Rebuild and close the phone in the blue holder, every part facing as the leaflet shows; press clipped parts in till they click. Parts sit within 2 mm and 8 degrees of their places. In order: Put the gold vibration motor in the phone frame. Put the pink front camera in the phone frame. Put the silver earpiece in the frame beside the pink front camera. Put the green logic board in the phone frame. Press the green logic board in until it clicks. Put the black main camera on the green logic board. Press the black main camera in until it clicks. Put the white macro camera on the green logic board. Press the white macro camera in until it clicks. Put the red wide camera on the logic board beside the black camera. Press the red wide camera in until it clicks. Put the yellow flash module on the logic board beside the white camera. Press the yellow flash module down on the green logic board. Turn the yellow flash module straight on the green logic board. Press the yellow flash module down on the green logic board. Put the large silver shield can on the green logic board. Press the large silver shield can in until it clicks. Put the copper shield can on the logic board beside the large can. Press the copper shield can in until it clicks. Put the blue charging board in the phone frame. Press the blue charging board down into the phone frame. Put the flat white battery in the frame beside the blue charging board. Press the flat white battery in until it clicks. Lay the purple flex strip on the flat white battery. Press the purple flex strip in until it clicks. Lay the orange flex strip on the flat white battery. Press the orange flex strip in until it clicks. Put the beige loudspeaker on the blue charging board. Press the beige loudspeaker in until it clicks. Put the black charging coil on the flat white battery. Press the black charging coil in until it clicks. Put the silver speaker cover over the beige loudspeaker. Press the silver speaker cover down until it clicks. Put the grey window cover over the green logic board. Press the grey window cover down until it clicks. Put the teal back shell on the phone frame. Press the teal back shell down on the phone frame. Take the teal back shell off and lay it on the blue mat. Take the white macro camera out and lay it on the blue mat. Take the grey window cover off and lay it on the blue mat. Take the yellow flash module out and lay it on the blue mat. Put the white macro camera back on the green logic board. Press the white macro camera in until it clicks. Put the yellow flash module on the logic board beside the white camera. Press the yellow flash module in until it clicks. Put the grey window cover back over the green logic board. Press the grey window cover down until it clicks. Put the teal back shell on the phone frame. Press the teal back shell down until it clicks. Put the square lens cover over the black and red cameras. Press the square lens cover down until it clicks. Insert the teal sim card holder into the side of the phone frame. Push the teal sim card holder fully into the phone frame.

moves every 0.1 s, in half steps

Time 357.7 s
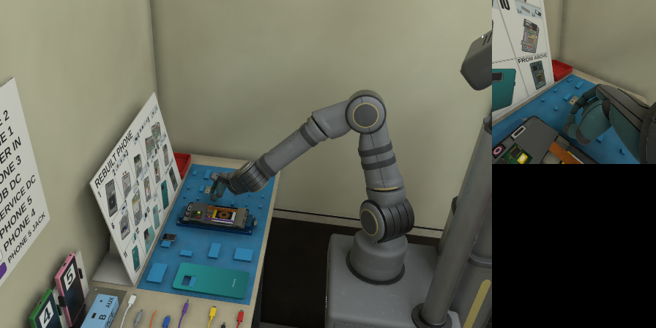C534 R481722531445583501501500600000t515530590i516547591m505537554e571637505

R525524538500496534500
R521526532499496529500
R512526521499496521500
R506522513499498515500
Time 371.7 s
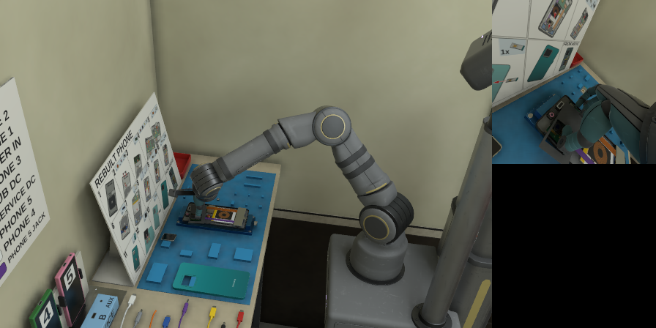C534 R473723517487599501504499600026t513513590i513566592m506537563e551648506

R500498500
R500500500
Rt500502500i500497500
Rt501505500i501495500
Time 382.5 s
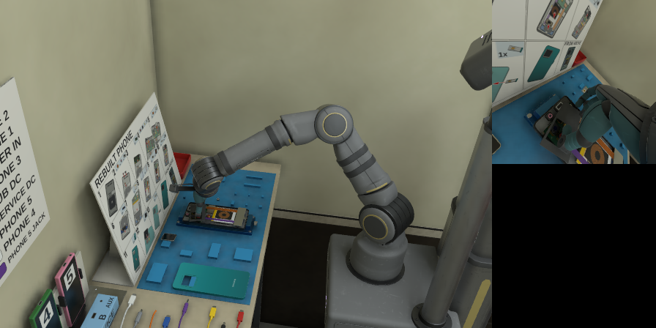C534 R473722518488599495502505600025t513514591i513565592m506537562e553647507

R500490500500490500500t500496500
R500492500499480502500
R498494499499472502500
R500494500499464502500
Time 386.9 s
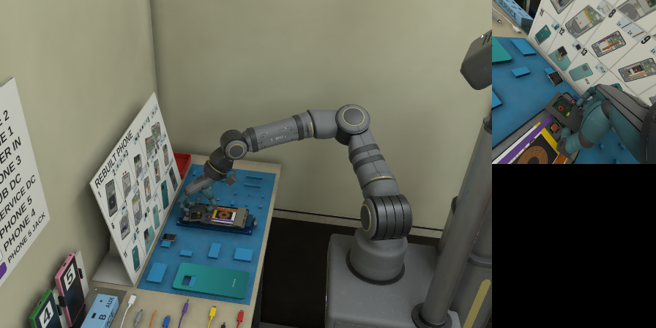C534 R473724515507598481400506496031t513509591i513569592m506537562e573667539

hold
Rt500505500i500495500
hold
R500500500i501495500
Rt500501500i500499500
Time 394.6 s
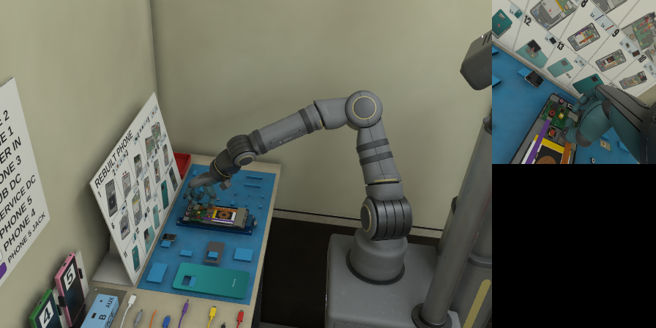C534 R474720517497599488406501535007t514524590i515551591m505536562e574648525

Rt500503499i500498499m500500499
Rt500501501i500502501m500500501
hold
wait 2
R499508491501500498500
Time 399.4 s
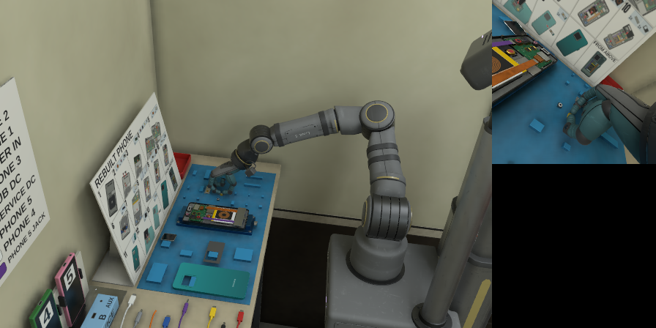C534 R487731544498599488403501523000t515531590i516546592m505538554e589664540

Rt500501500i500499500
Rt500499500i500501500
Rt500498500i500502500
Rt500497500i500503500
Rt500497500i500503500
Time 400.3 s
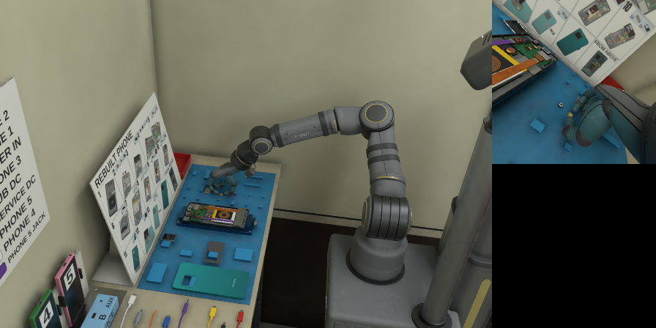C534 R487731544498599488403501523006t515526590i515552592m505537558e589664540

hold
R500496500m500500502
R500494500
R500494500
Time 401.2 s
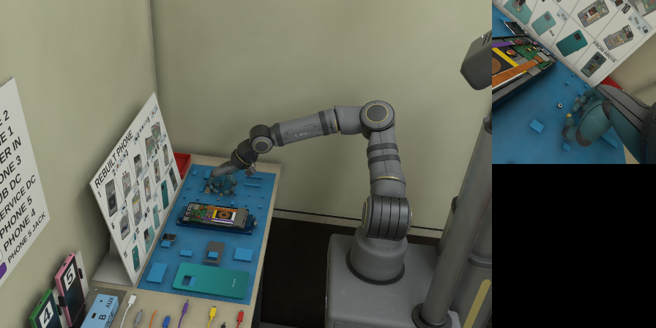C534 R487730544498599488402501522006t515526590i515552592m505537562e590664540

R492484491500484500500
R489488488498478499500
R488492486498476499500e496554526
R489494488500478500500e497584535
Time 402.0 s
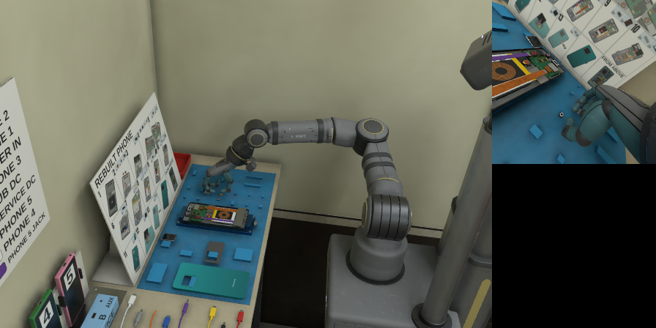C534 R485727541501599487400501503006t515526590i515552592m505537562e589682547

hold
hold
hold
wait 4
R501506490500498500500
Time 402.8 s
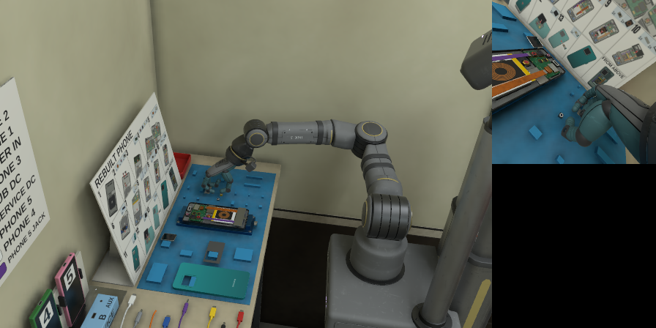C534 R484727541501599488400501503006t515526590i515552592m505537562e589683547

R502512482502498501500
R502518482
R499516489
R499512497
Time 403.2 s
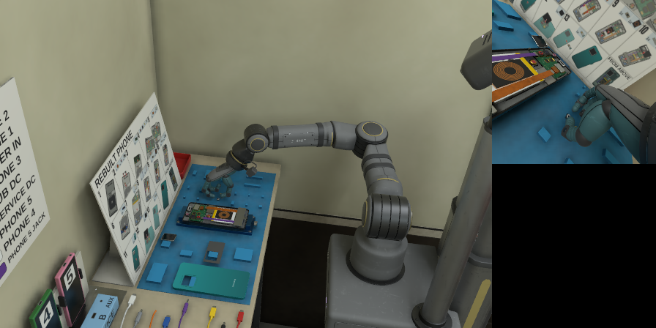C534 R485730539501599489400501502006t515526590i515552592m505537562e589683547

R498508499
R500504500
R500502500
hold
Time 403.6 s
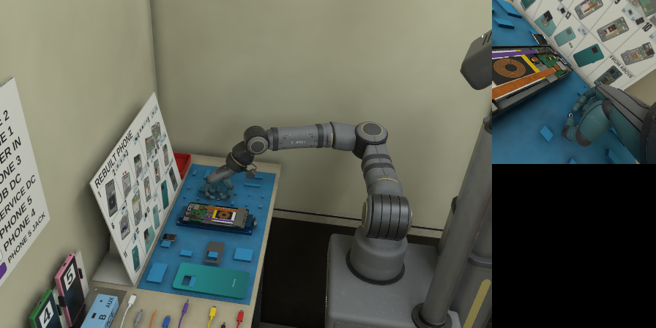C534 R485731538501599488400501502006t515526590i515552592m505537562e589684547

hold
Rt500505500i500495500
hold
Ri501495500
Rt500503500i501494500
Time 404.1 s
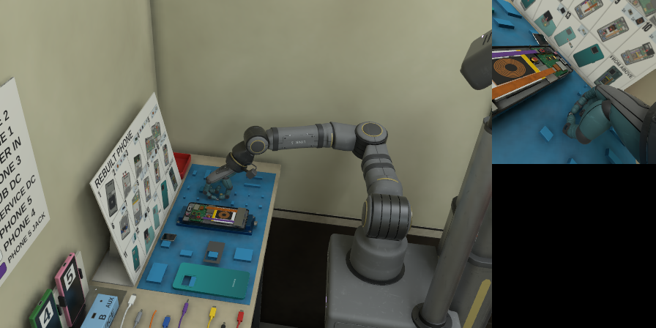C534 R485731538501599488400501502000t515530591i516548592m505537562e589684547

Rt500498500i500496499
Rt500500499i500498498
Rt501502498i501497497m500500497
Rt501504498
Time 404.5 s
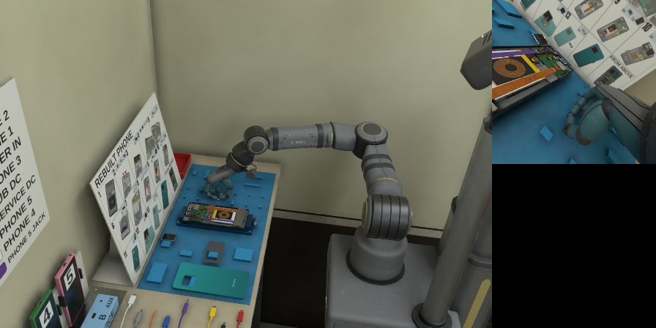C534 R485731539501599488400501502000t515529590i516546591m505537561e589684547

R500498500t501505498i501497499
R500494500m500500497
R497484497
R494472492500502500500t500504498i500496498m500500497
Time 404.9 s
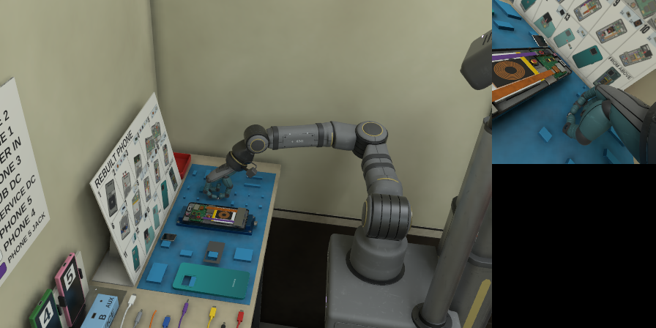C534 R485729538501599489400501502000t515530590i516547592m505537557e589683547

R484460478500506500500m500500497
R470452457500512500500e471468491
R455456433500516500500
R446468419498520499500
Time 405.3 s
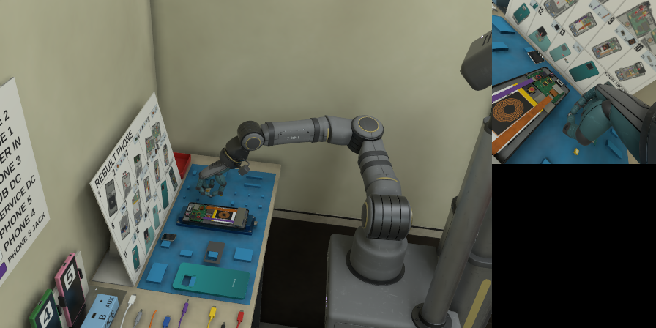C534 R479722530500599488400501510000t515530590i516547592m505537555e585678546

R445482417498520499500t501503498i501497498m500501500
R451496425498520499500t501503499
R462506443500514500500i500497499m500500501
R476510465499510502500t500503499
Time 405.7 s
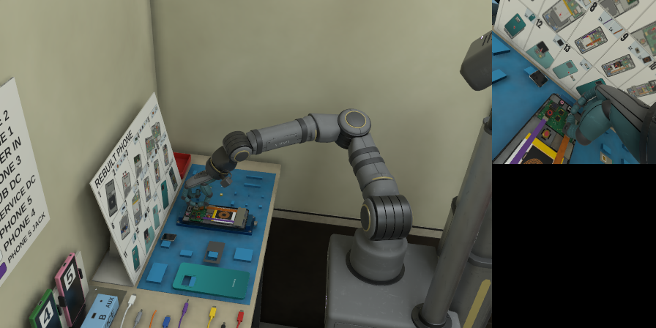C534 R471721517499599488402502520000t515530590i516546592m505537555e574671541

R487510483
R494506492i500498499m500500501
R497504497
R499502497
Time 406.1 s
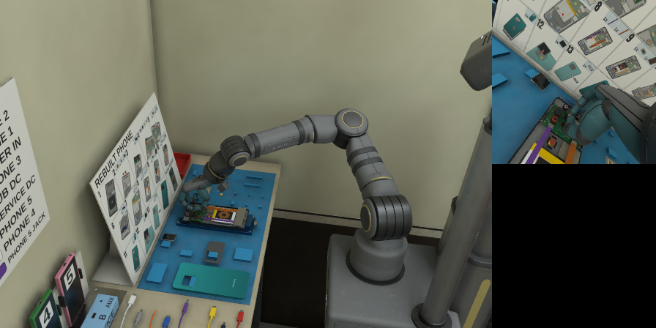C534 R470722516498599487402501522000t515530590i515547592m505537556e572671541

hold
hold
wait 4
R498504499
R498508499501498498500
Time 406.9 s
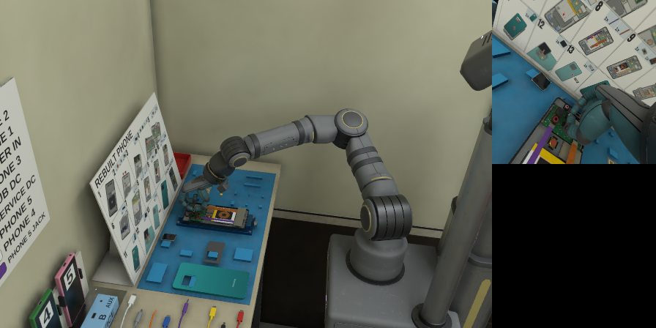C534 R470722515498599487402501522000t515530590i515547592m505537556e572671541

R498510499
R500506500
Rt500502499m500500501
hold
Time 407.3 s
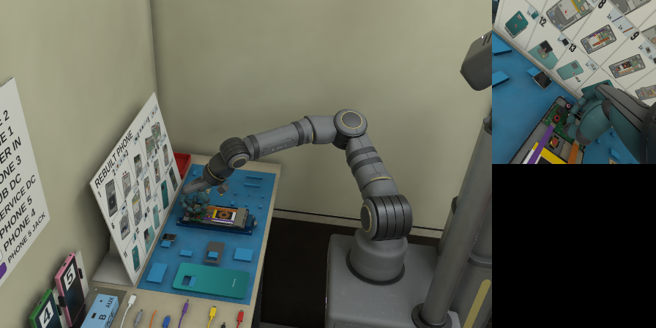C534 R470723515499599488402502521000t515530590i515546592m505537556e571671541

Ri500497499
hold
Rt501503498i501497498
Rt500503499m500500499
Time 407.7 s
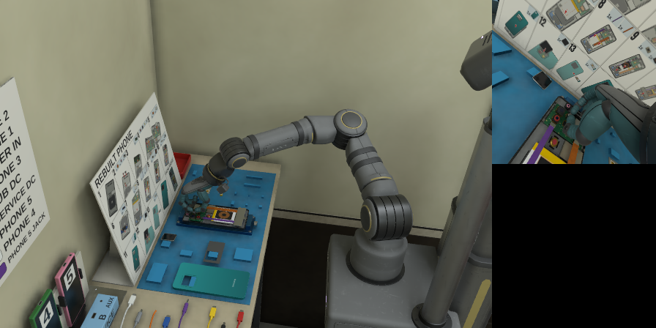C534 R469724515499599488402502521000t515530590i516546592m505537557e571671541

Rt500501500i500499500m500500499
Rt500499500i500501500m500500501
Ri500502500m500500501
Rt500497500i500503500
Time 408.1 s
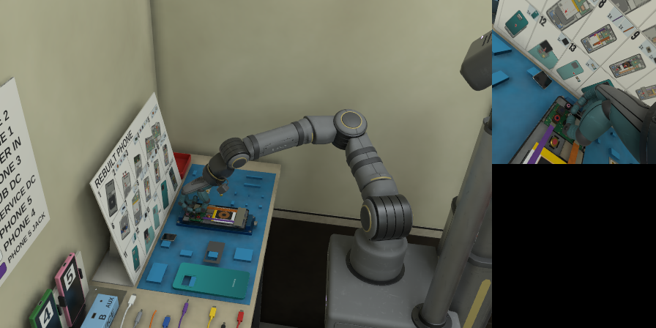C534 R470724515499599488402502521001t515529590i516547592m505537557e571671541

Rt500497500i499503500
Rt500496500i499503500
R500500500t500499500i499504500m500500502
Rm500499503
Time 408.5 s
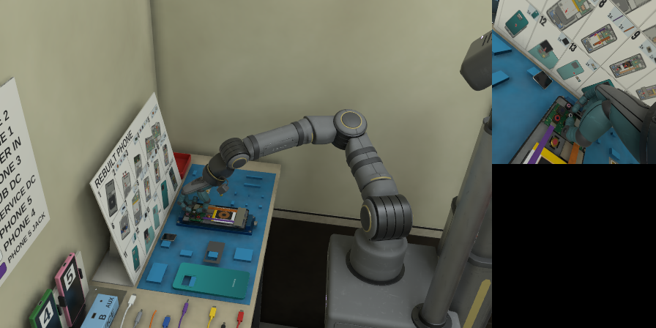C534 R470724515499599488402502521006t515526590i515551592m505537558e571671541

Rm500500504
Rm500499503
R500496500m500500502
R500492500
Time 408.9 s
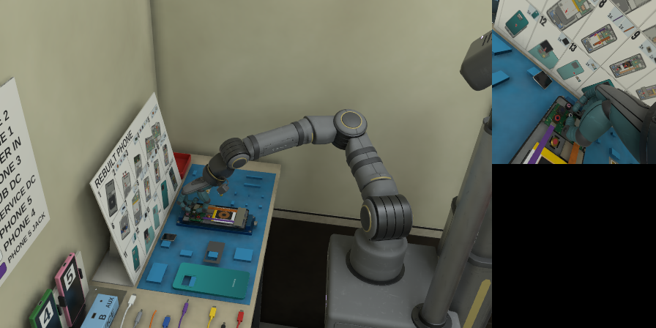C534 R470724515499599488402502521006t515526590i515553592m505536561e571671541

R503484499499500496500m500501501
R507480498499500491500
R512482496496498486500
R516488495495498482500
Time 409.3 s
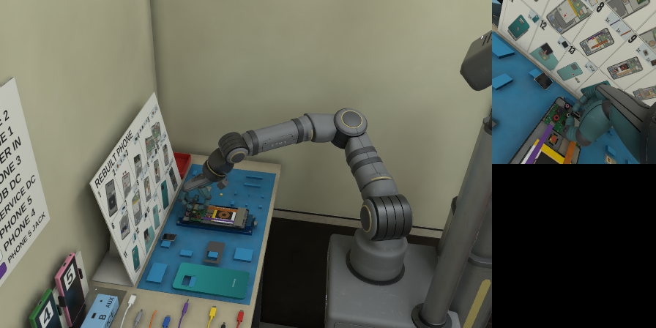C534 R471721515505599486402507520006t515526590i515553592m506537562e571670540

R516492495497496484500
R512496496498498487500
hold
hold
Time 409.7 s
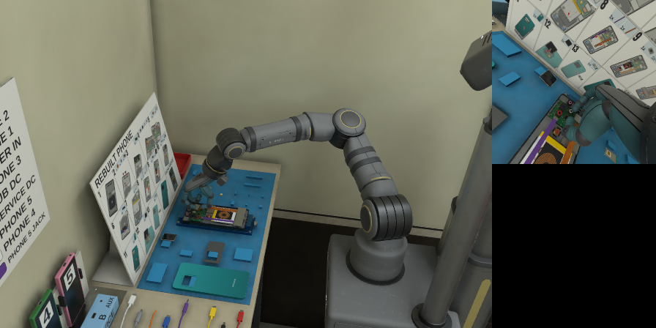C534 R473720514512598485403515519006t515526590i515553592m506537562e570670540

R500500500
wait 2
R500506500500498500500
R500514500500496500500
R500518500
R500516500
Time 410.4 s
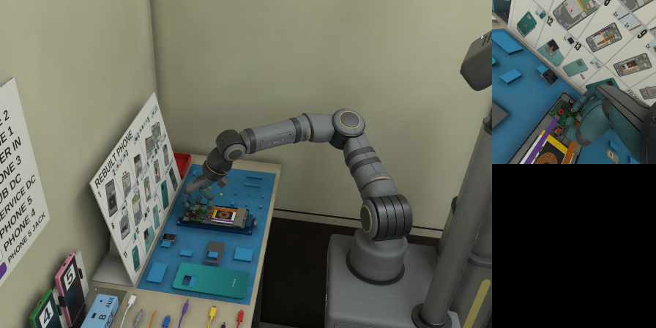C534 R474722514512598485403515518006t515526590i515553592m506537562e570671540

hold
R500506500
R500504500501506498500
R500506500501514498500
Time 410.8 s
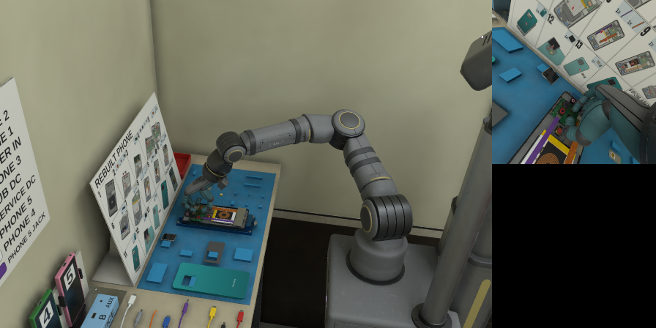C534 R473723514512598485403515518006t515526590i515552591m506537562e569671540

R503512499
R503520499i500501501
R503526499
R504532499i499502503
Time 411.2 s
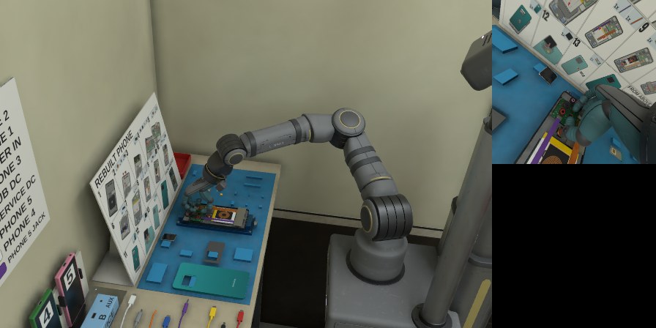C534 R473724514511598485404514524005t515526590i515551589m505537562e569670539

Ri499503504
Ri499504506
R507526498i499504507
R507524498i498505508
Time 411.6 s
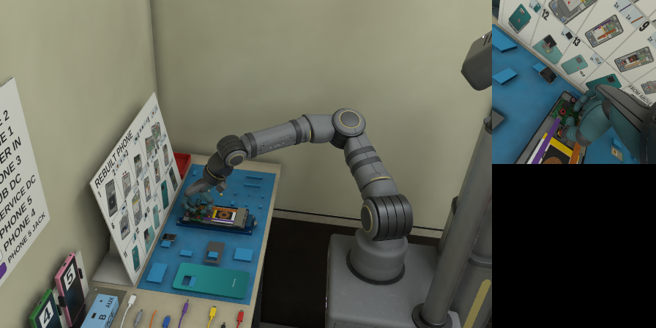C534 R473724514510598485404513524005t515527590i516551587m505537562e569670540

R505514497i498506509
R505504497i498506509
R504496499i498507509
R503490499i498507507
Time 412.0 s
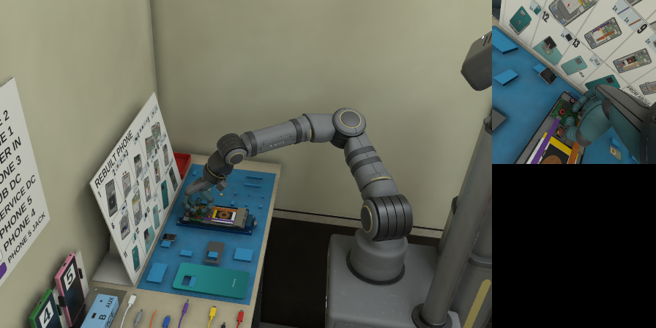C534 R473723514510598485404514523006t515527590i515552593m506537562e570669539

R500484500
R497482501
R497484501i499503500
Ri501497496
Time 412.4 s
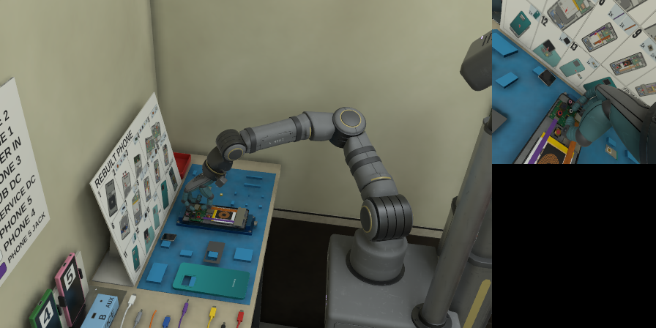C534 R474720514512598485404515524009t515527590i513558597m505537562e569668539

Ri501495495
R500500500i501496496
hold
R502500501500502500500i501499499
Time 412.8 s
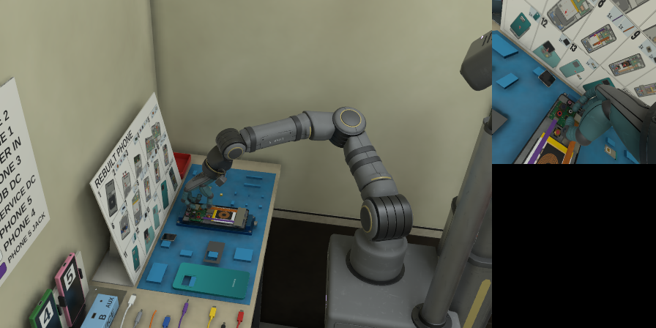C534 R474720514512598485404515523006t515526590i515553592m505537562e569668539

R503500505500508500500i501496498
R505500510499514502500i500499499
R509500518501524503500t500501499i500497499e515490501
R513500523501534503500t500500501i500501500
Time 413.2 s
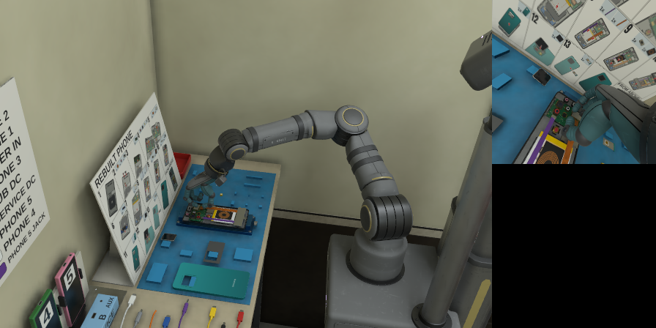C534 R474720515510598484406515531005t515527590i515551591m505537562e571667539

R516500528501540503500t500500501i500501501
R518502529501542503500
R518502529503542503500
R518502529503542503500
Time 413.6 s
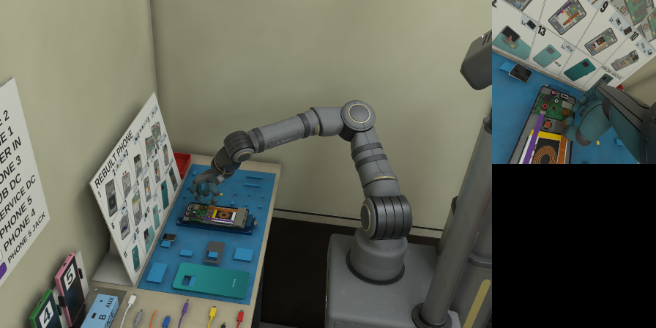C534 R478720521503599483418512556006t515527591i515552592m505537562e574663537

R516502528503542503500
R518502529503542503500
R516502528503542503500
R518502529503544503500
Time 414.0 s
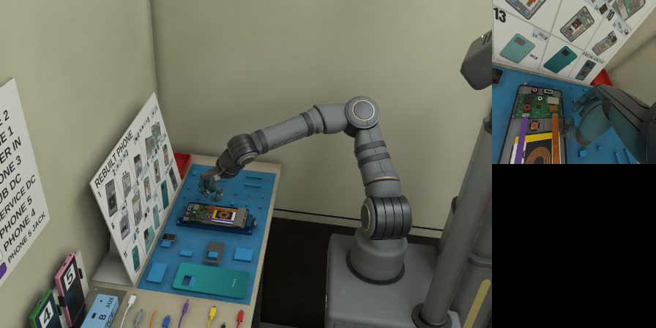C534 R480720526496599485436509576006t515527591i515552592m505537562e576658535

R516502528504544501500
R517502526504542501500
R516504528504542501500
R516504528504542501500e492492491
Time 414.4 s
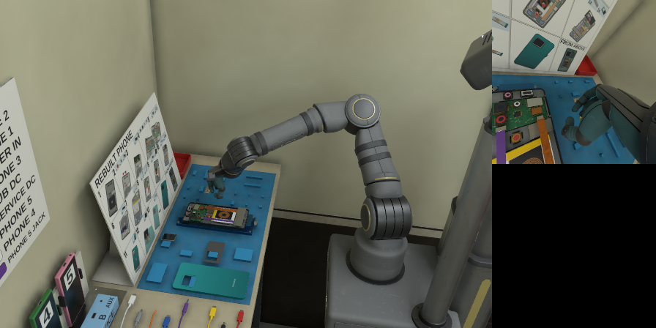C534 R483721531492599489458507591006t515527591i515552592m505537562e575655532

R516506528504542501500
R516506528504542501500
R517506526504542499500
R517508526504542499500
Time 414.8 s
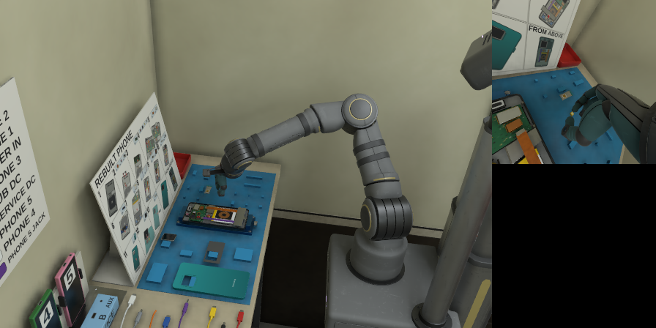C534 R486722536489599493483505598006t515527591i515552592m505537562e573654530

R516510528504542499500
R516512528504542499500
R515514524503538499500
R512514521503532499500
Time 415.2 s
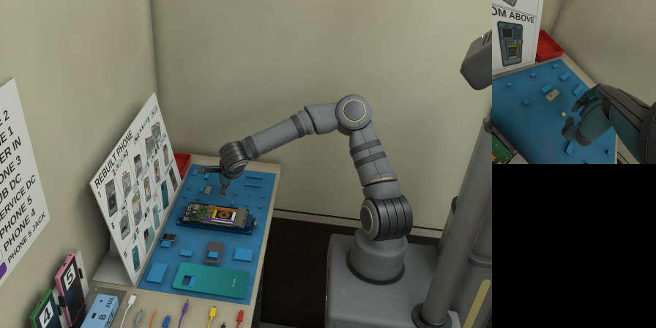C534 R489724541488599498508503600006t515527591i515552592m505537562e570654529

R508516515503522499500
R503514509502514501500
R503512505502508501500
R501506503
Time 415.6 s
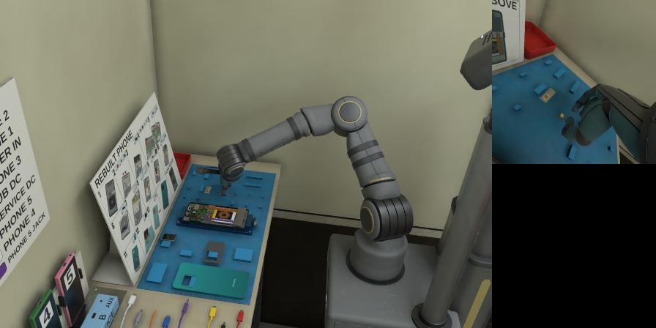C534 R490727543487599501517501599006t515527591i515552592m505537562e567655529

R502504501500502500500
hold
hold
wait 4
R491506503501500498500
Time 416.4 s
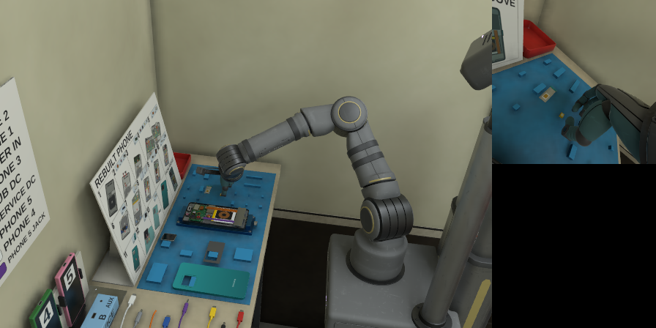C534 R490727543487599501518502598006t515527591i515552592m505537562e567655529

R482514503
R482518503
R491516501
R497510501
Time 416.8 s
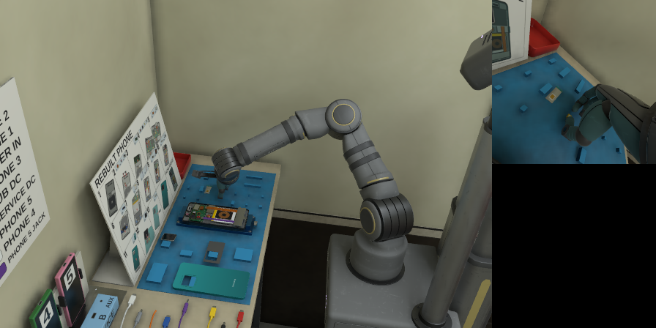C534 R488730544488599501518501598006t515527591i515552592m505537562e564657529

R500506500
R500504500
hold
hold
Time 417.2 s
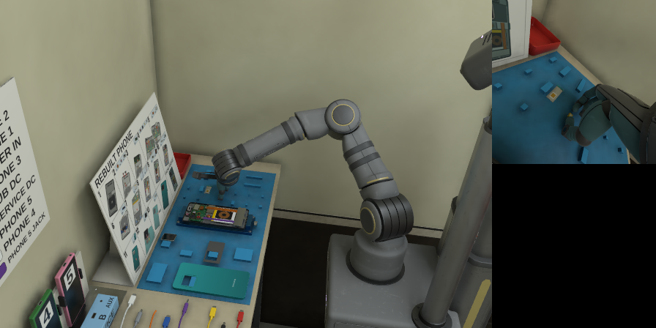C534 R488731544488599501518501598006t515527591i515552592m505537562e564657529

hold
Rt500505500i501495500
hold
Ri500495500
Rt500503500i500495500
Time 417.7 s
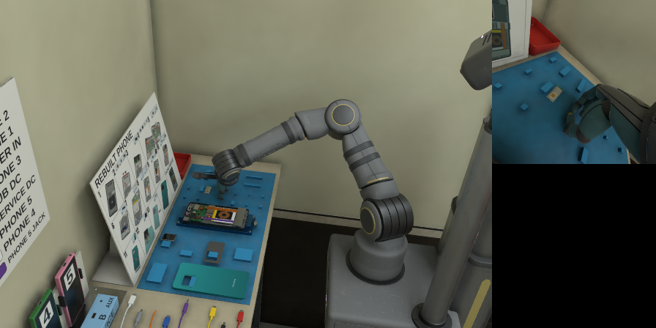C534 R488731544488599501518501598000t515531591i516548592m505537562e564657529

Rt500503499i500495499
Rt500500499i500498499
Rt500502497i501496497m500500497
hold
